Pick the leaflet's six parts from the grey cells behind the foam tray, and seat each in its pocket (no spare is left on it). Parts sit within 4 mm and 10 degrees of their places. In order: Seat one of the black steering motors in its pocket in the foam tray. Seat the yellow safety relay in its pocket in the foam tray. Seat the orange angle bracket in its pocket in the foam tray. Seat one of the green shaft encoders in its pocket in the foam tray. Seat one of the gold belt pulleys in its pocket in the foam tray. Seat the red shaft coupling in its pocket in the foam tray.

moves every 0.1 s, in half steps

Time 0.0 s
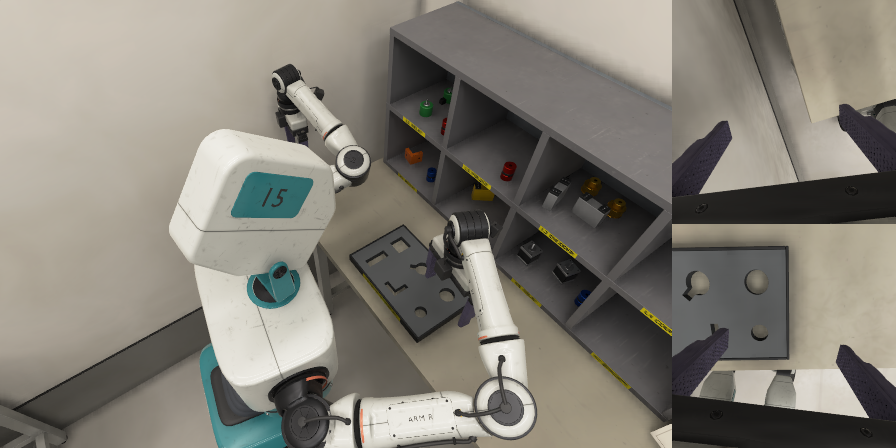C552 R556721367500600500541500409128e560673294 L460721493500600500541500409128e503681438

hold
R498500501501500502500
R491504504502504506500
R477508512507508512500
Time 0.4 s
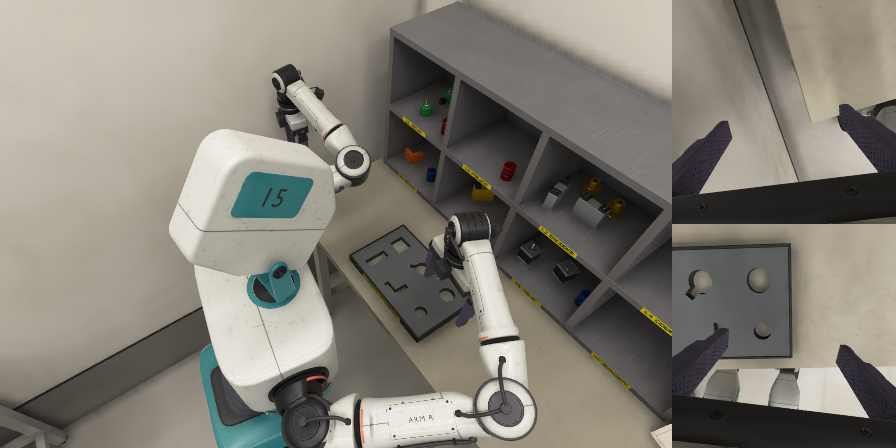C552 R554722367497600502539503408128e560673294 L460721493500600500541500409128e503681438

R461510521514514522500
R446508527519520533500e507526480
R434502533521526543500e506526478
R423490540520534552500e506536473
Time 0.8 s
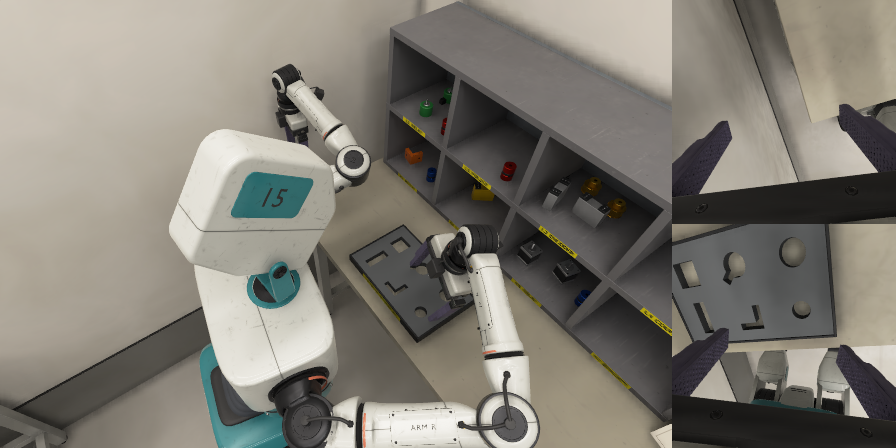C552 R542723374472594519519525405128e561679290 L460721493500600500541500409128e503681438

R419474544521540563500e506546469
R418452548519546575500e504550459
R427428549515554585500e501556458
R446406547511558596500e498558455
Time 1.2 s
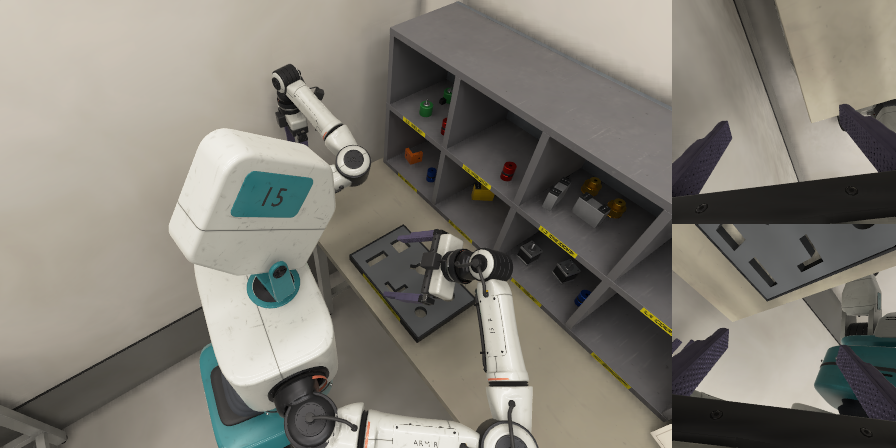C552 R525710385438562548464532412128e562689282 L460721493500600500541500409128e503681438

R475386543505558607500e493556449
R514374538498560616500
R554372529493558625500
R592384517489554631500
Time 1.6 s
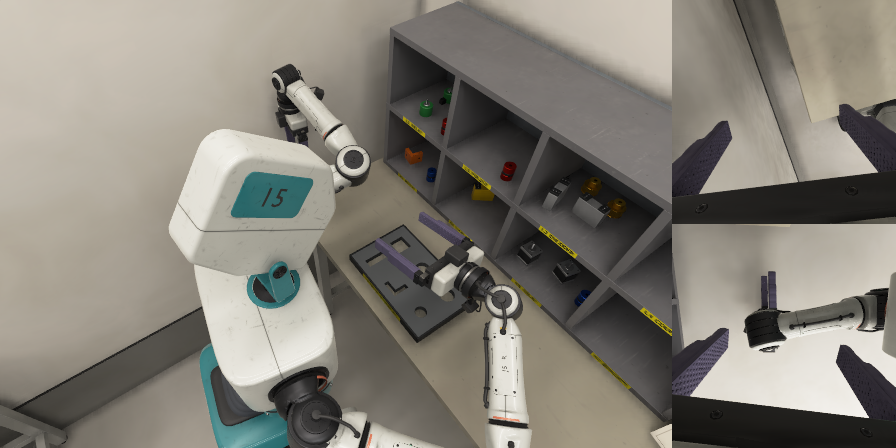C552 R531683392438503578424475440128e559701271 L460721493500600500541500409128e503681438

R631406505487550636500
R659438490486546639500
R679476475487542641500
R682518463489538640500
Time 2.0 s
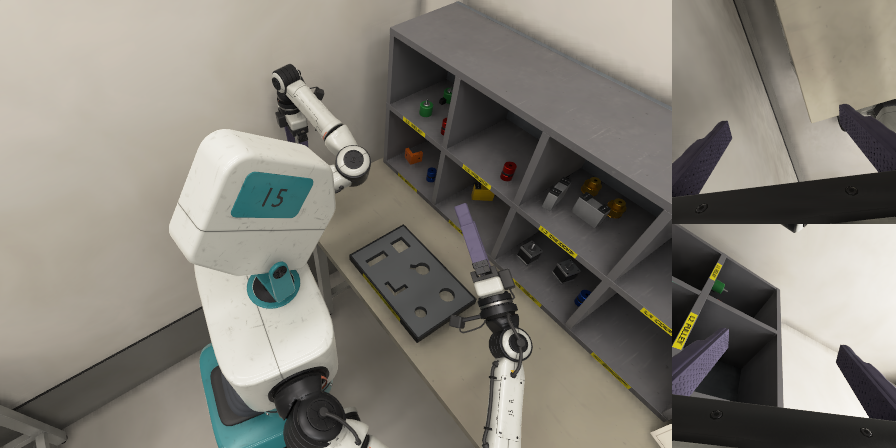C552 R567673388487469594475409466128e553710257 L460721493500600500541500409128e503681438

R675556451490534637500
R657588441492534632500
R632612432494534622500
R603630430494532613500
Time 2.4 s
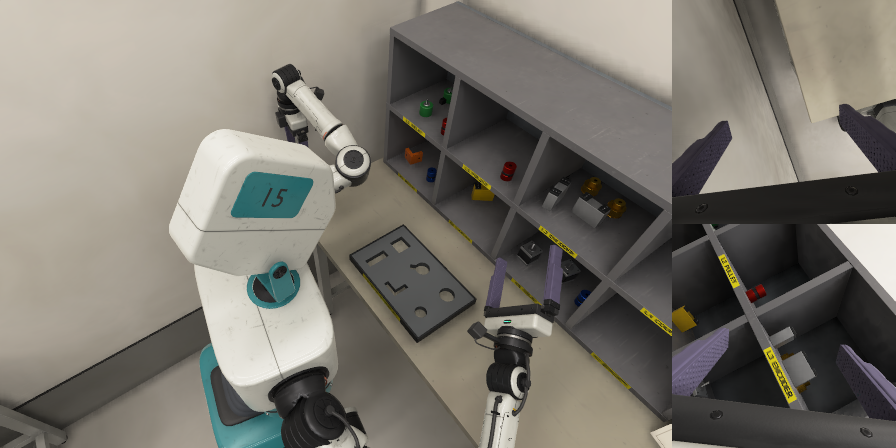C552 R599694374537486592556425466128e544714246 L460721493500600500541500409128e503681438

R575634431495530605500
R549630431497528593500
R528620433496528582500
R510606441495524570500
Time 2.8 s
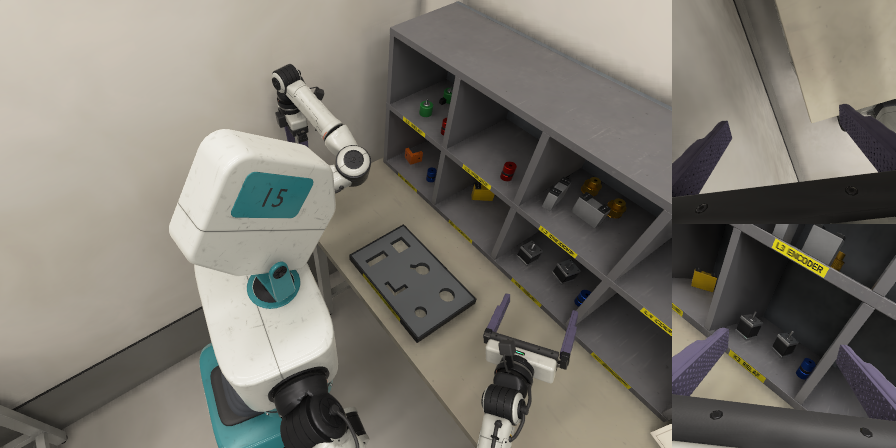C552 R607722359554520582583475451128e537715238 L460721493500600500541500409128e503681438

R499588452496520556500
R494568461495516544500
R492550471496512530500
R493528483497508519500
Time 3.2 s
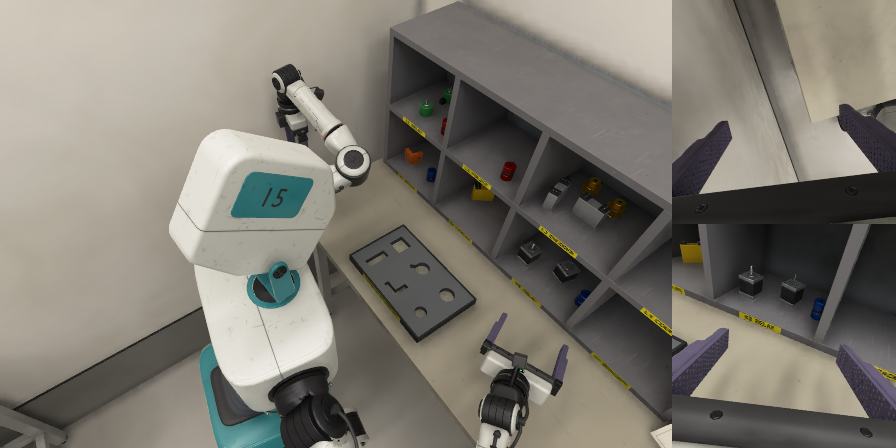C552 R606736351554538575581499442128e534713234 L460721493500600500541500409128e503681438

R499512494
hold
R500500500
hold
R501498502500500500460
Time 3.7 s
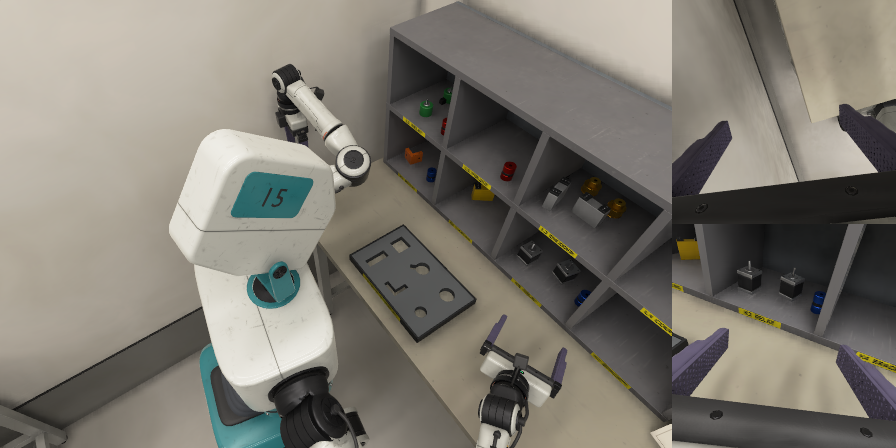C552 R606736351554539575581500441128e534713234 L460721493500600500541500409128e503681438

R510496513500504500460 L491506489502500495500e504488489
R522490530500510500460 L480514474506500489500e504470483
R536484552500518500500 L466514456508498483500e500440474
R545480570498524501460 L452512440509498481500e486412473
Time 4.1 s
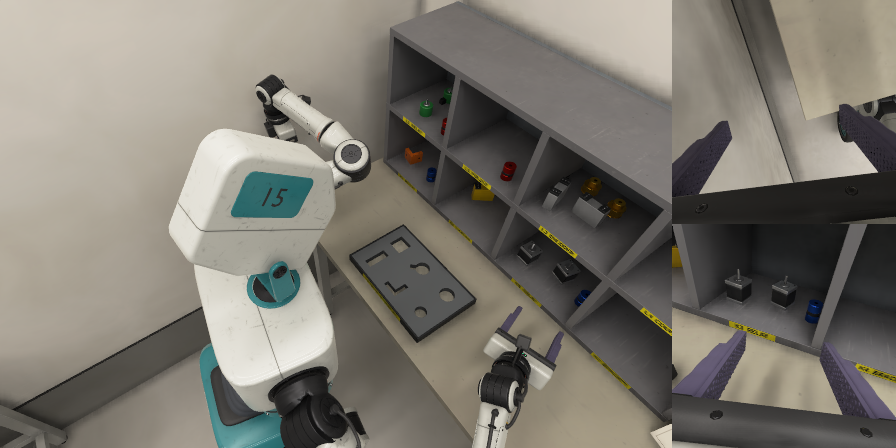C552 R612734360561539569575501434088e539719243 L454724486510599505542501409128e503674435

R545484583496530502476 L444504431508498479500e475414487
R539488590496532502500 L440494426509498481500e465430504
R540496592497534503500 L440484426507498482500
R544500588497536503500 L440476428508498483500
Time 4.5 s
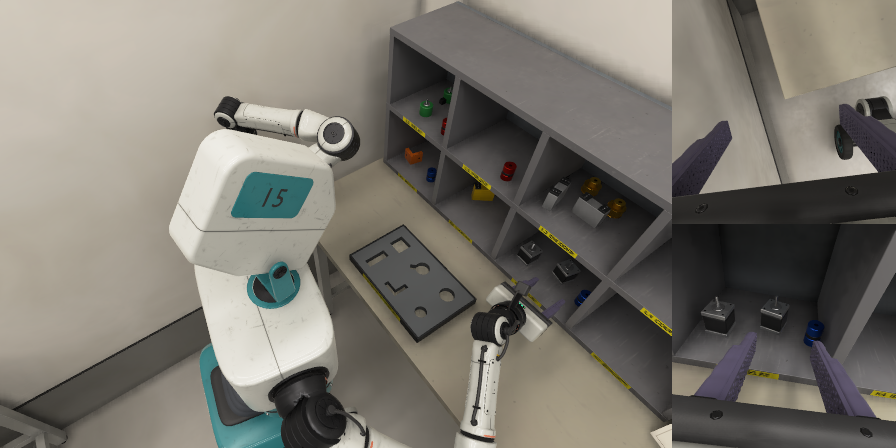C552 R622732379574543551557501418064e551730273 L441722470526596513543500410128e495656435

R546502582496536502500 L439472428507500486500
R547504573498534501500 L439468428505500487500
R537506560500530500500 L439464430505498487500
R523504544499522498500 L439462430505498487500
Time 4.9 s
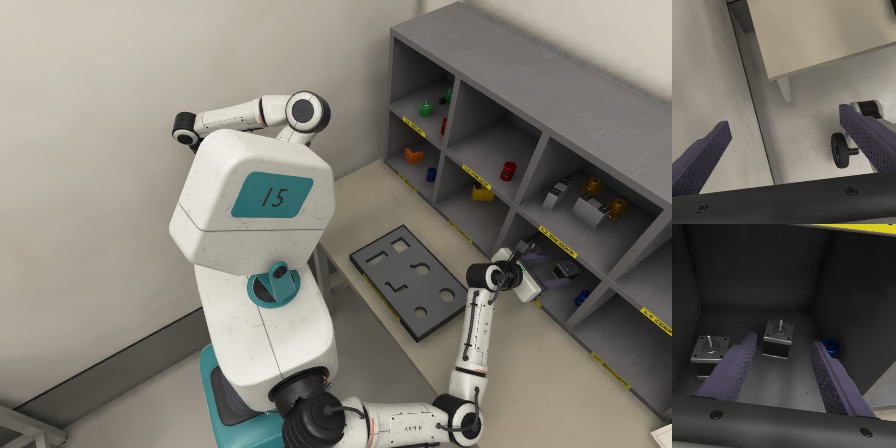C552 R631733394584544532535500406064e553729303 L428714455536591519544501410128e479641438

R511502526499512498500 L441458429503500488500e406432490
L442456431504500489500e408438479
L443456433504500489500e411448475
L444458437502498490500e417458470
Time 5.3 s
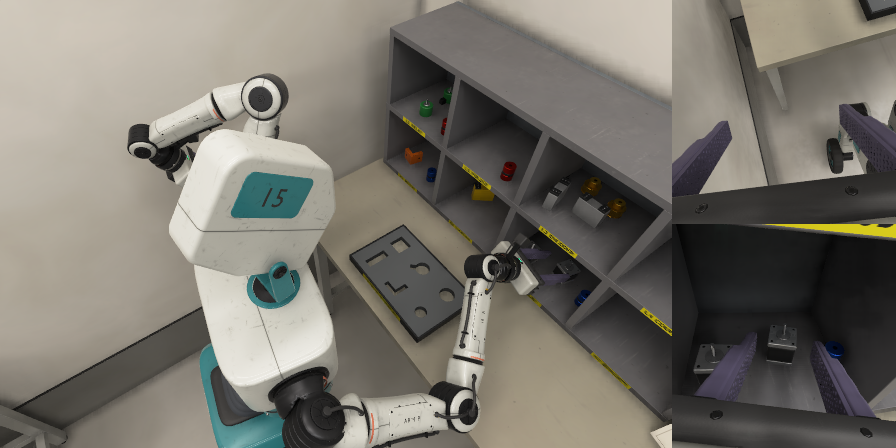C552 R632733396585544529532500405064e552728309 L417706442544587523544501410128e459627435

R501500502 L454464448501498493500
L466472460500500496500
L479482476499500498500
hold
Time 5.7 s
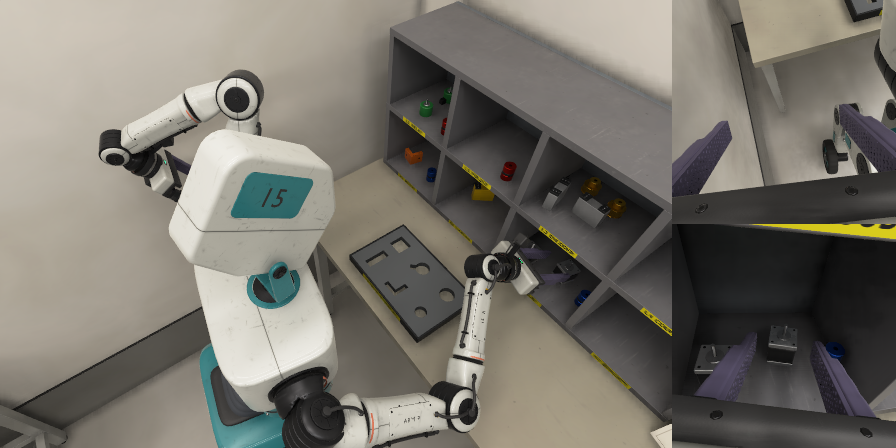C552 R632733396585544529532500405064e552728309 L409700433548584524545500411128e447622429

hold
hold
R520516507
R541532515
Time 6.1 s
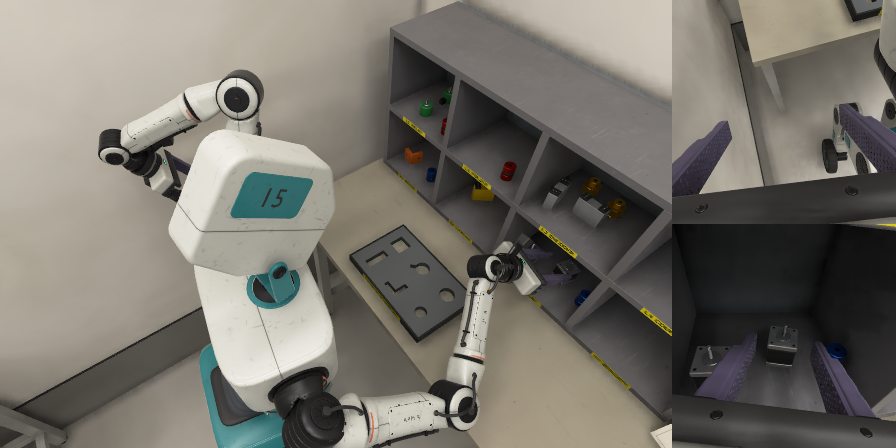C552 R636736397585544529532500405064e552727310 L409700433548585524545500411128e448622430

R552540519e498488520
R553540521502498499500e500484524
R545532518
R532524513
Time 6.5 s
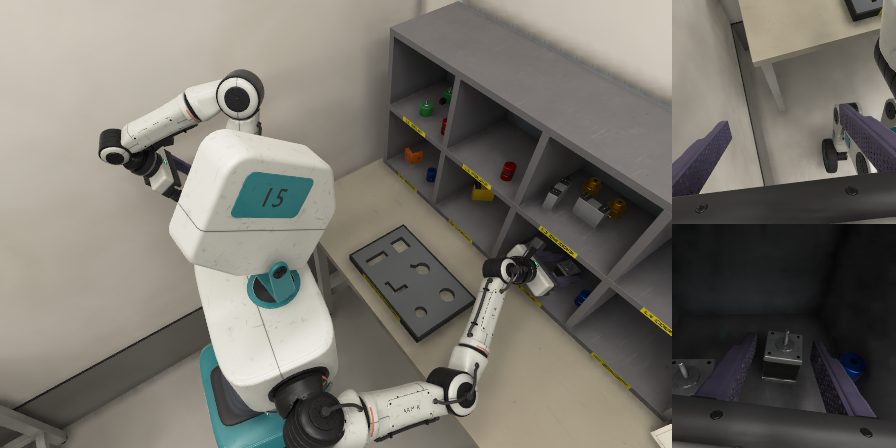C552 R645743400585544529533500405064e552724315 L409700433547585524545500411128e448622430

R517512508
hold
R500500500
R500500500500500500460
R502500499500500500460
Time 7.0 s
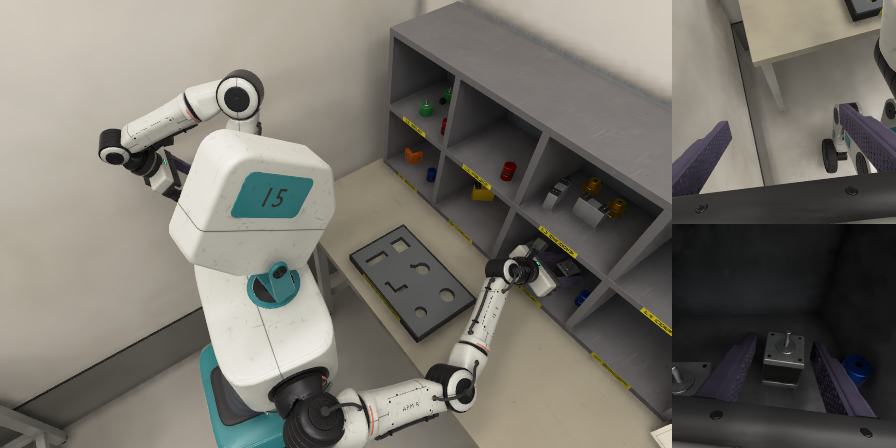C552 R647744401585544530533500406064e551724317 L409700433547585524545500411128e448622430

R500500500500500500460
R500500500500500500460
R500500500500500500490
R500500500500500500490
R500500500500500500490
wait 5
Re507490495
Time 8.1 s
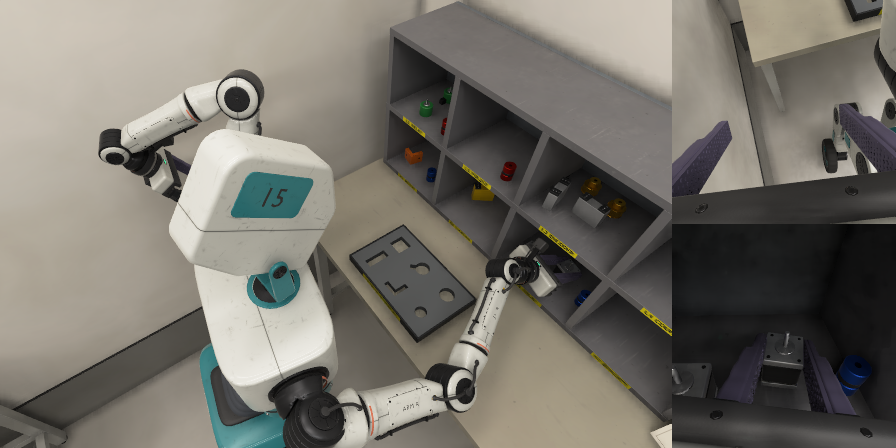C552 R648744401585543530533500406042e551724317 L409700433547585524545500411128e448622430

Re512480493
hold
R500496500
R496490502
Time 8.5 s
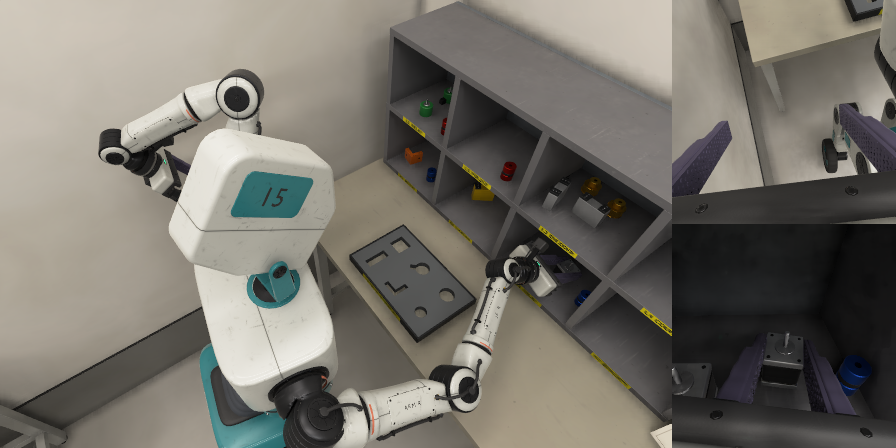C552 R648744401585544530533500406042e553721316 L409700433547585524545500411128e447621430

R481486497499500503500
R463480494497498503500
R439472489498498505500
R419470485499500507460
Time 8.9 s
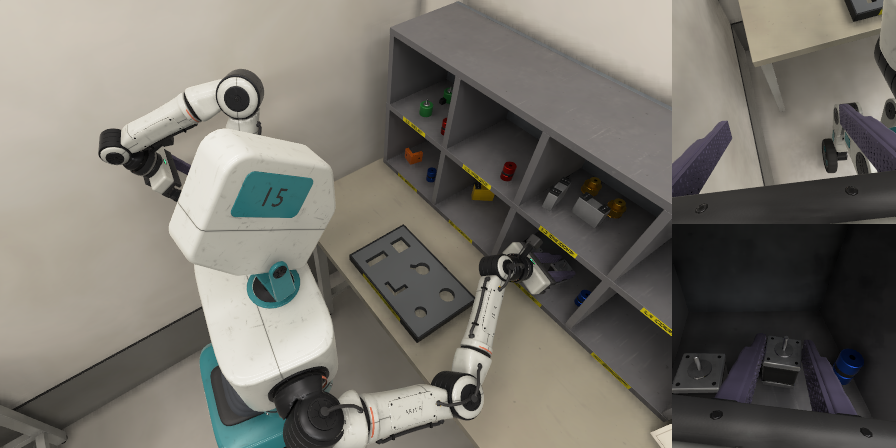C552 R640740400583546530533500406043e554723312 L409700433547585524545500411128e447621430

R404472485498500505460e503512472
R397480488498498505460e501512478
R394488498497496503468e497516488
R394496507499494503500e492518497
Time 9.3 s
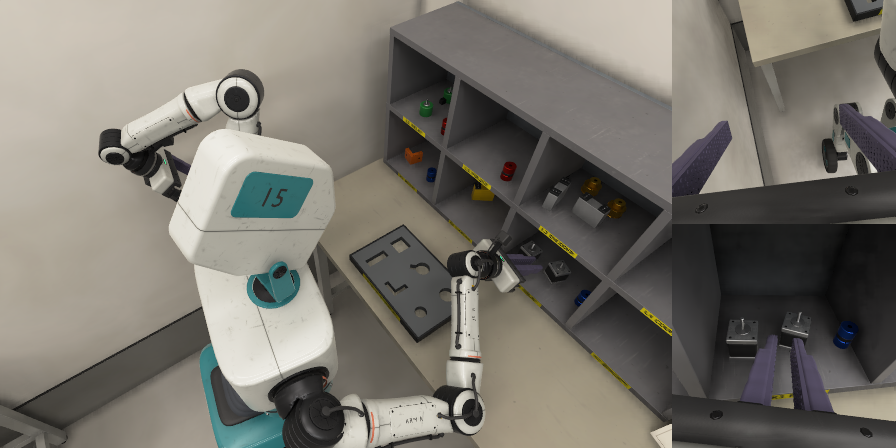C552 R617735398582549531535500406006e554726307 L409700433547585524545500411128e448622430

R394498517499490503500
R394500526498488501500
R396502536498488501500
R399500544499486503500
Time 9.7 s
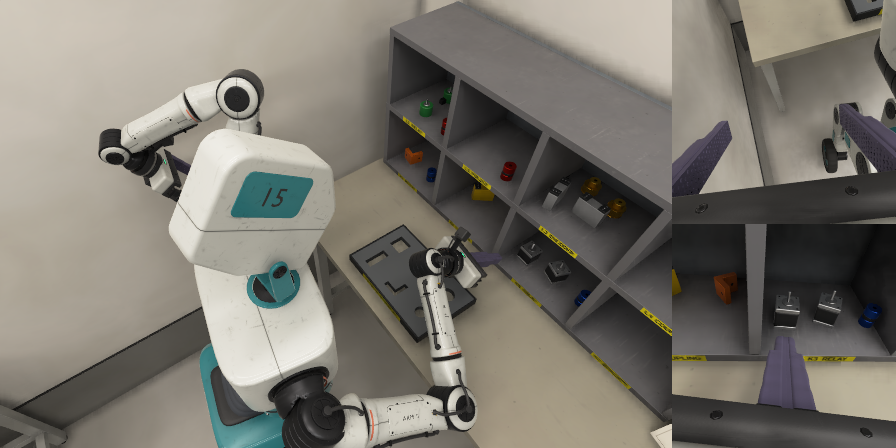C552 R594734404578549538543500410000e551730310 L409700433547585524545500411128e448621430

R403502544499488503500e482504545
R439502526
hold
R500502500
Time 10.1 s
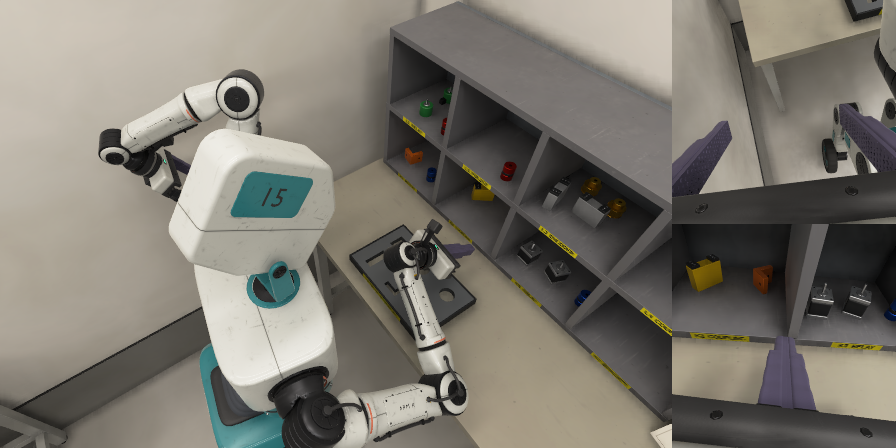C552 R581734410576550541548500412000e548730316 L409700433547585524545500411128e448622430

R502500499500500500540
R514500492500504500540
R535500480500508500540
R562500467498514501540
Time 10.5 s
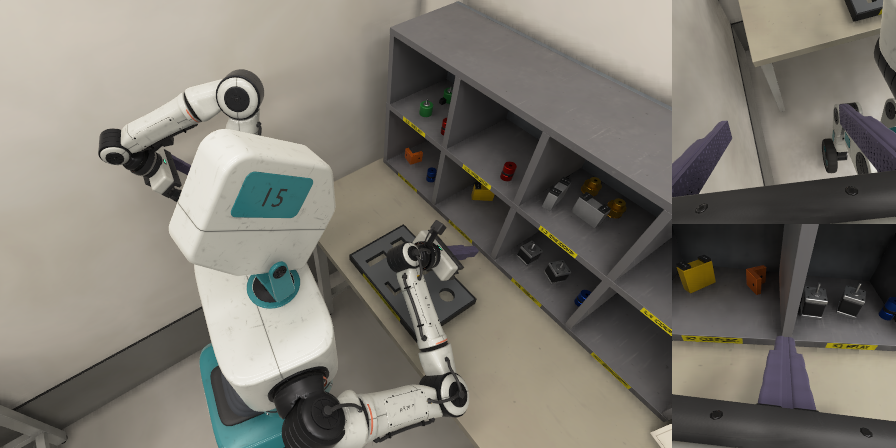C552 R584734408577550539545500411004e549730315 L409700433547585524545500411128e448622430

R585500455499518503540
R598500455499520503532
R604498464500520500500e515478489
R605496481501520497500e512474503
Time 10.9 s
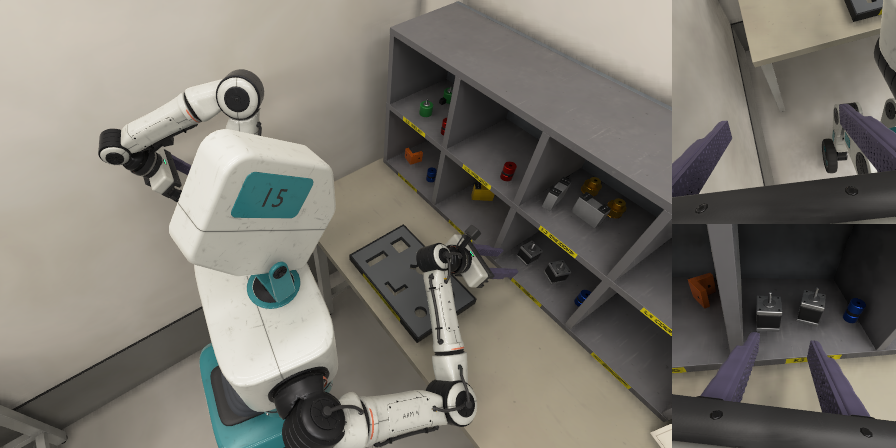C552 R602734399581552528533500406057e552727311 L409700433547585524545500411128e447621430

R604496494501518497500e507474517
R588498501501512497500e504476520
R565498500501508497500
R538496501
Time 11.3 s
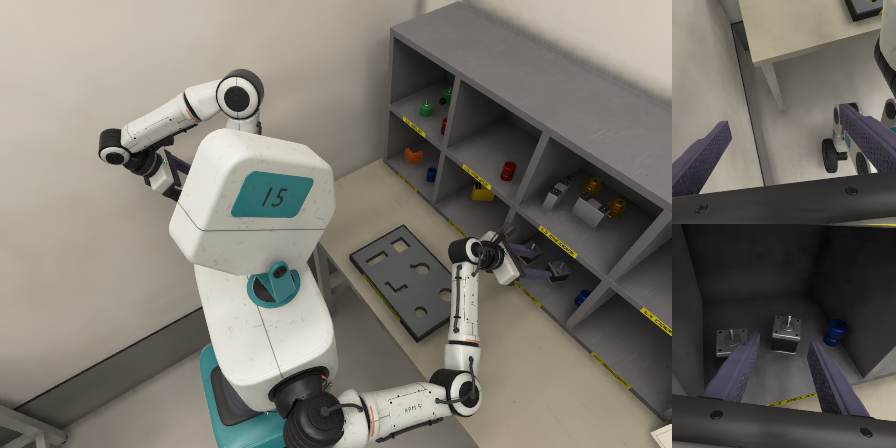C552 R625734397584551518521500402057e553722315 L409700433547585524545500411128e447621430

R513498501
hold
hold
R520514507
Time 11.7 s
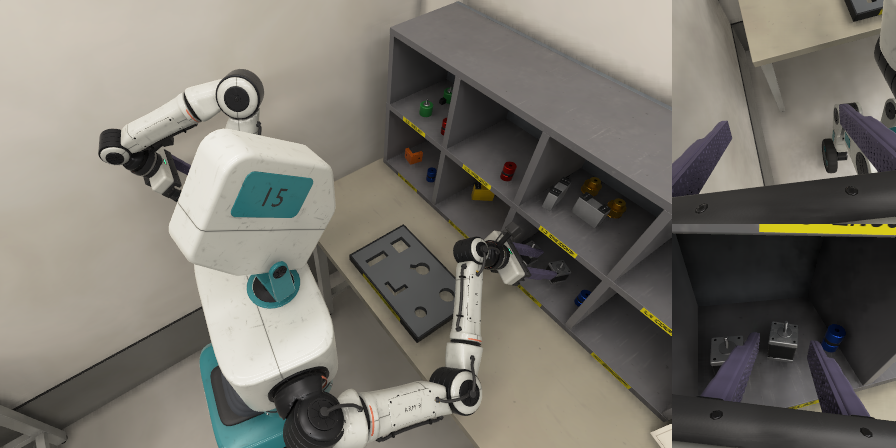C552 R626733397584550518521500402057e553722315 L409700433547585524545500411128e447621430

R543530510
R554538514
R555540516
R546534511
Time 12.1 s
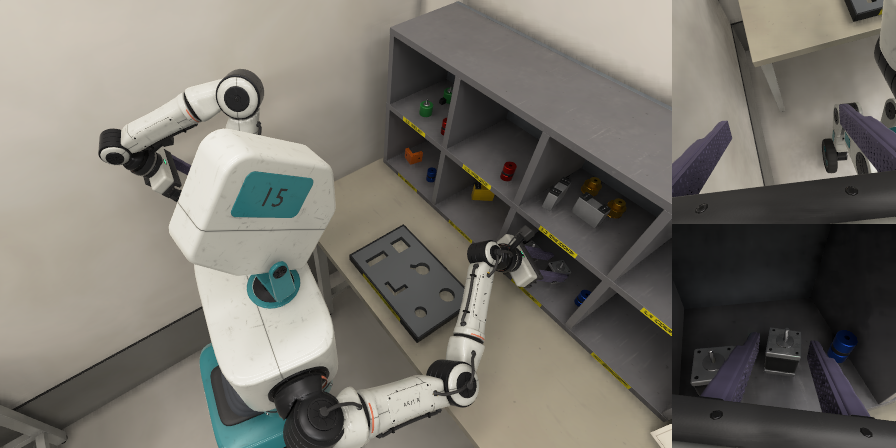C552 R638741400585550518521500402057e552721319 L409700433547585524545500411128e447621430

R534524507
R518512505
hold
hold
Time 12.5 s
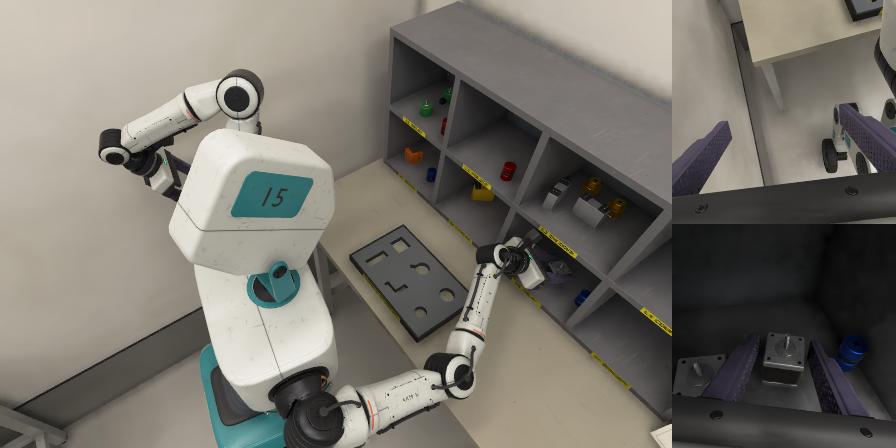C552 R642745401585550518521500402057e551720322 L409700433547585524545500411128e447621430

R500500500500502500460
R502500499500502500460
R500500500500500500460
R500500500500500500460
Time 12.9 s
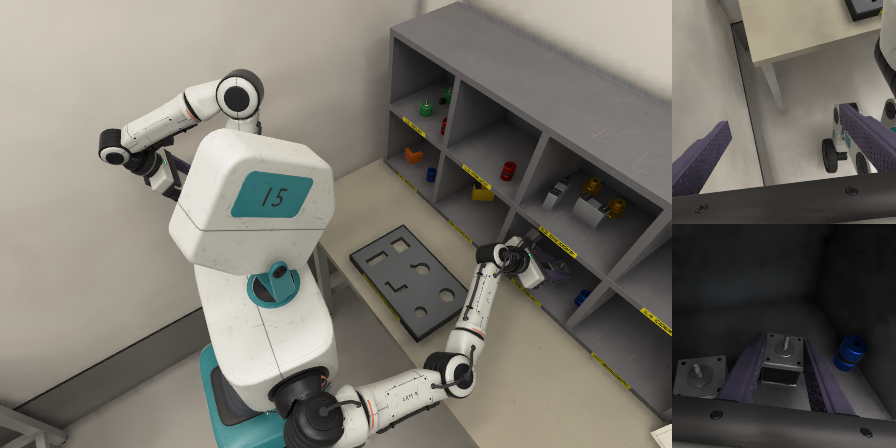C552 R642745401585550518520500402042e551720322 L409700433547585524545500411128e447621430

R500500500500500500490
R500500500500500500490
R500500500500500500490
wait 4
Re507490495
Re513478490
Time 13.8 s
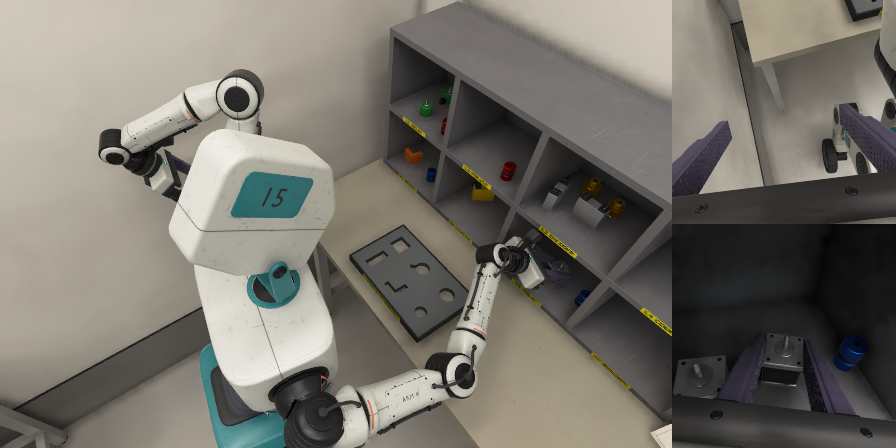C552 R642745401585550518520500402042e552719322 L409700433548585524545500411128e447621430

Re515470489
Re516466491
Re514466492
Re512464493
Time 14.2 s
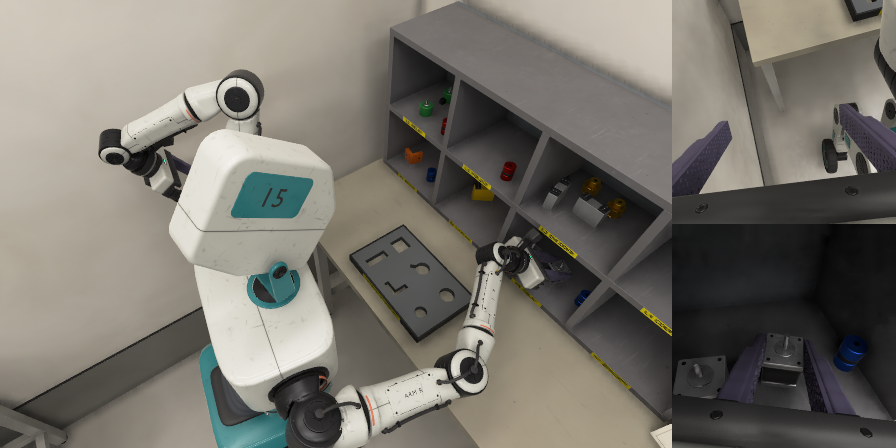C552 R642745401585550518520500402042e555712320 L409700433548585524545500411128e448622430

Re510466498
Re508466499
R500498500
R500492500
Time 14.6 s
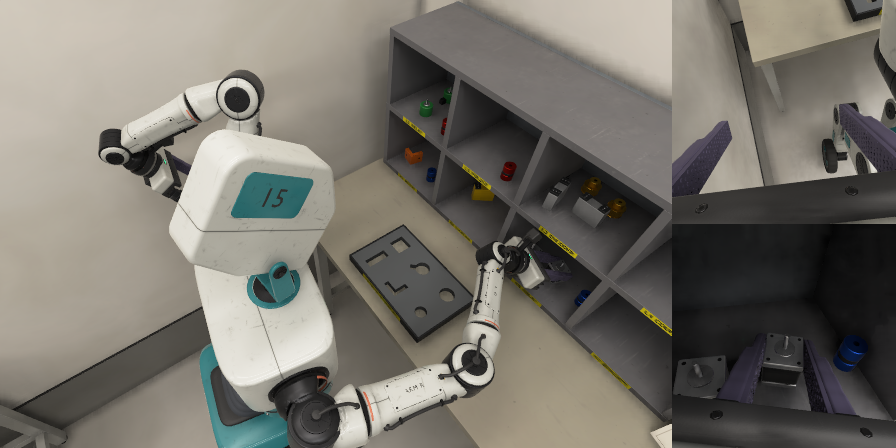C552 R642745401585550518520500402042e556705319 L409700433547585524545500411128e448622430

R488492492e508488488
R472492481499502503500e511492476
R448490476498504505500e512494467
R425484478499504507500
